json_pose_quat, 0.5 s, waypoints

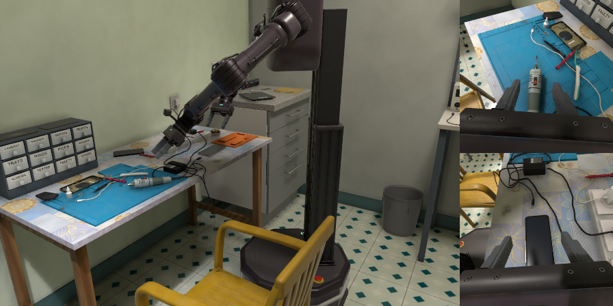R 366 -285 128, 36 60 -71, 86 -51 0, 80. L 579 155 136, 70 30 -64, 38 -92 -1, 52. Base. Camera 273 1504 603, 1 -94 -33, -100 -1 -2
{"right": {"position": [0.366, -0.285, 0.128], "rotation": [0.188, -0.804, -0.460, -0.328], "gripper": 0.080}, "left": {"position": [0.579, 0.155, 0.136], "rotation": [0.088, -0.890, -0.175, -0.412], "gripper": 0.052}, "base": [0.000, 0.000, 0.000]}

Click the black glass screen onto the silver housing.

{"right": {"position": [0.361, -0.296, 0.159], "rotation": [0.189, -0.803, -0.460, -0.329]}}
